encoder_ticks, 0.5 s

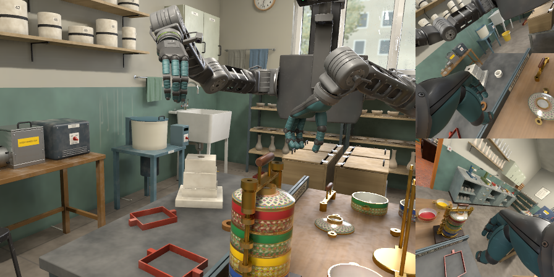R joints 89 24 -44 37 71 -74 -25, 776 -275 386, 10 9 -99, 85 51 13, 38, tips 15 20 124, 21 73 126, 4 73 125, -13 74 122. L joints 83 7 -65 48 105 -101 -83, 585 4 263, 0 1 -100, 61 80 1, 36, tips 15 -21 124, 21 -72 125, 4 -72 125, -13 -72 122. Torso joints 370. Base. Camera 1462 55 424, -92 -35 -18, -36 93 3
3058,2316,1542,2468,2858,1202,1767,38,15,20,124,21,73,126,4,73,125,-13,74,122,2988,2127,1312,2592,3240,904,1107,36,15,-21,124,21,-72,125,4,-72,125,-13,-72,122,370,0,0,2048

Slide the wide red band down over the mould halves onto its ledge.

3056,2320,1543,2475,2858,1202,1769,38,15,20,124,21,73,126,4,74,125,-13,74,122,2987,2126,1312,2593,3240,904,1108,35,15,-21,124,21,-71,125,4,-72,125,-13,-72,122,370,11,-2,2136
